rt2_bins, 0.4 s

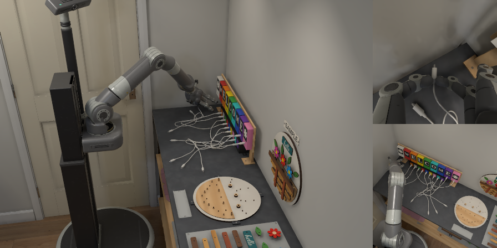R 676 481 887, 41 45 -80, 82 -56 10, 4, tips 0 -16 159, 30 106 171, 0 11 161, -30 95 176. Base. Camera 215 -1890 2144, 13 85 -50, 99 -16 -1

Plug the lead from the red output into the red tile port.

0 122 95 158 124 132 48 255 128 130 126 128 128 128 128 125 124 128 128 128 128 128 128
